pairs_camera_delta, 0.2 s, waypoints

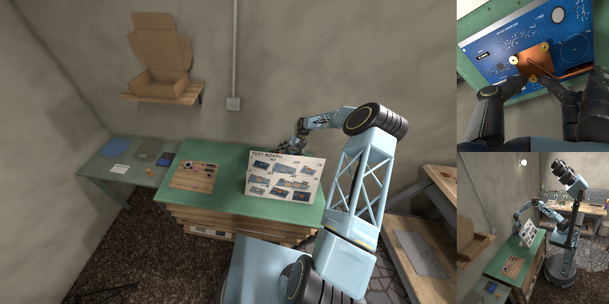R 474 14 1137, -1 67 74, -83 -42 37, 18, tips 0 -22 176, 30 113 166, 0 20 178, -30 107 170. Base. Head 15 48. Camera 1740, 0 -67 -74

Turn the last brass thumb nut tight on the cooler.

position x=+0 y=+0 z=+0 rotation rx=+0.0 ry=-1.2 rz=-1.3 grip=+4 thumb thumb_x=+0 thumb_y=-2 thumb_z=+0 index index_x=+0 index_y=+4 index_z=-3 middle middle_x=+0 middle_y=+1 middle_z=+0 ring ring_x=+0 ring_y=+5 ring_z=-3 | base forward=+0 left=+0 turn_left=+0.0
